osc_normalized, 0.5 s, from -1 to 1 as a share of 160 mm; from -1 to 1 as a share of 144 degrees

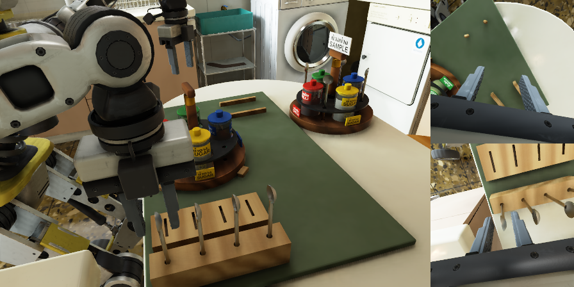R 381 -379 140, 0 0 -100, 98 18 0, 31. L 386 202 154, 0 0 -100, 57 82 0, 59. Base. Camera 464 -627 400, -1 85 -53, 100 -5 -8

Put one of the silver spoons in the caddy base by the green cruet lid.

[-0.004, 0.000, -0.084, 0.000, 0.000, 0.000, 0.44, 0.000, 0.000, 0.000, 0.000, 0.000, 0.000, -0.08, 0.000, 0.000, 0.000]
